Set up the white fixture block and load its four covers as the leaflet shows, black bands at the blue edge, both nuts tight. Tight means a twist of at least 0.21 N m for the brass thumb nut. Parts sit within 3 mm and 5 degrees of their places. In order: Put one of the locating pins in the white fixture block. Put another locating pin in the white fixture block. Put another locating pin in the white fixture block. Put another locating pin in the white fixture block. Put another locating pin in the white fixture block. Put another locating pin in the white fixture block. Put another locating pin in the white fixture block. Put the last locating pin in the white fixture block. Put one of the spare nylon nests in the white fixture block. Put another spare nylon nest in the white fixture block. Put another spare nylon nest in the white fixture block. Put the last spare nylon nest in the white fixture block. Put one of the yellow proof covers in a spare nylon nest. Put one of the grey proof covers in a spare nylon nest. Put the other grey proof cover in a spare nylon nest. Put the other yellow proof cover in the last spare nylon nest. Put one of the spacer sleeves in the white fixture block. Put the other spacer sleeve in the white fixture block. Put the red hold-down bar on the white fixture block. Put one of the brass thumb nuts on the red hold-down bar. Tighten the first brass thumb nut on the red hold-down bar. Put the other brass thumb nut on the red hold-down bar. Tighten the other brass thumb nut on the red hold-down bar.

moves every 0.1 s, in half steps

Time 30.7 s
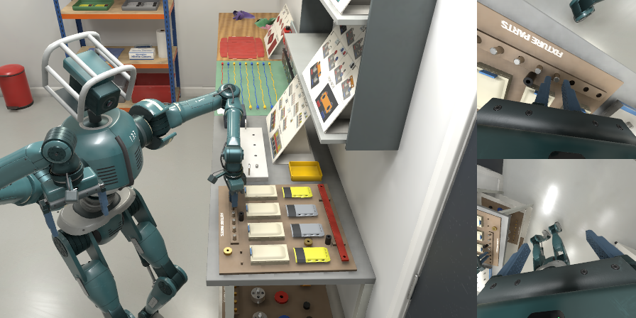C534 R408677439501600501419501441110e341656434 L499762560501600500473500596023e494688632

L500526500
L500520500
L500512500
hold
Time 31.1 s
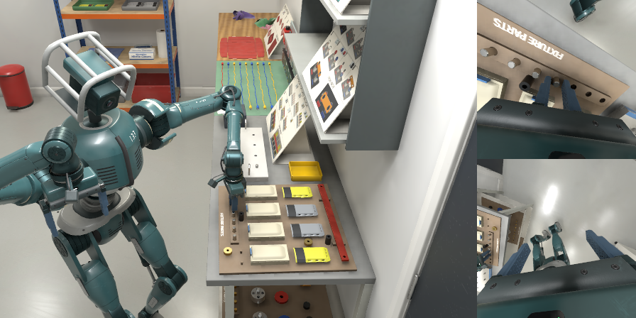C534 R408677439501600501419501441110e341656434 L499767560501600500472500596023e494689631

hold
L500498500500500500477
hold
hold
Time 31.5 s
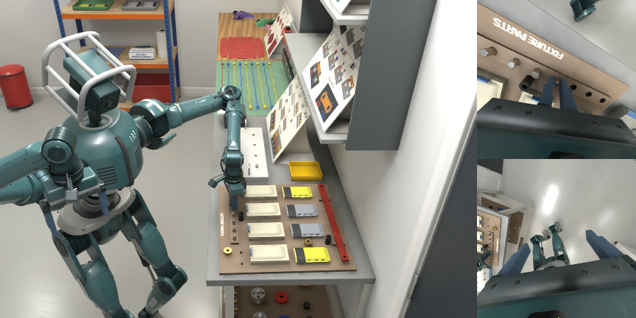C534 R408677439501600501419501441110e341656434 L499767560501600500472500596012e494689631

hold
L500498500
L500488500
L502474502
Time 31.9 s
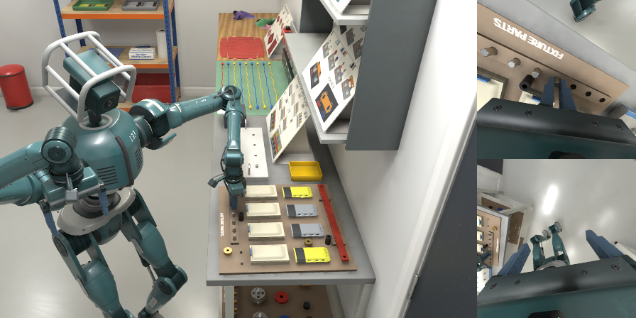C534 R408677439501600501419501441110e341656434 L499766560501600500472500596011e494689632

L506458521
L513448546500498500500
L520448571
L526456590500498500500
